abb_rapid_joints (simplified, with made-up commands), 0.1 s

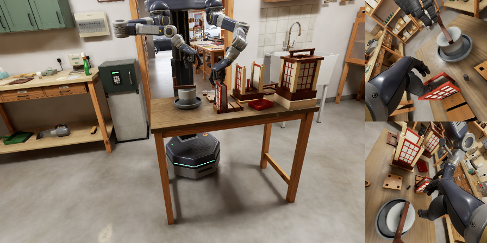R joints 67 84 -102 119 77 -46 4, 405 -145 1062, 0 0 -100, 64 77 0, 50, tips 15 14 124, 24 79 125, 6 80 126, -10 40 66, -21 40 59. L joints 1 72 -83 36 112 -69 -81, 556 -58 979, 0 -2 -100, 26 97 -2, 28, tips 15 -25 124, 24 -68 126, 6 -68 126, -10 -40 66, -21 -39 59. Torso joints 709. Base. Camera 1555 -679 1303, -84 32 -43, 39 92 -8
T_ROB_R: MoveAbsJ [66.8,84.5,-101.5,119.1,76.7,-45.9,4.4], v10, fine, tool0;
T_ROB_R: g_MoveTo 50.5;
T_ROB_R: Set_thumb [15.0,13.9,124.3];
T_ROB_R: Set_index [23.6,79.3,125.2];
T_ROB_R: Set_middle [6.0,79.5,125.7];
T_ROB_R: Set_ring [-9.7,40.2,65.9];
T_ROB_R: Set_little [-21.5,39.5,59.2];
T_ROB_L: MoveAbsJ [1.3,72.3,-83.5,35.7,112.4,-69.3,-81.1], v10, fine, tool0;
T_ROB_L: g_MoveTo 28.4;
T_ROB_L: Set_thumb [14.7,-25.0,124.2];
T_ROB_L: Set_index [23.9,-68.4,125.6];
T_ROB_L: Set_middle [6.5,-68.4,125.7];
T_ROB_L: Set_ring [-10.1,-40.1,65.8];
T_ROB_L: Set_little [-21.2,-39.4,59.1];
Set_torso [709.4];
Set_base [0.0,0.0,0.0];

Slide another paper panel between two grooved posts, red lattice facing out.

T_ROB_R: Set_thumb [15.4,14.6,124.3];
T_ROB_R: Set_index [23.6,79.4,125.2];
T_ROB_R: Set_middle [6.0,79.6,125.6];
T_ROB_R: Set_ring [-9.8,40.2,65.4];
T_ROB_R: Set_little [-21.2,39.5,58.7];
T_ROB_L: MoveAbsJ [1.1,71.7,-83.3,35.1,112.1,-69.0,-81.8], v50, fine, tool0;
T_ROB_L: g_MoveTo 28.3;
T_ROB_L: Set_thumb [14.5,-24.9,124.3];
T_ROB_L: Set_index [23.8,-68.3,125.6];
T_ROB_L: Set_ring [-10.2,-40.1,65.8];
T_ROB_L: Set_little [-21.5,-39.4,58.5];
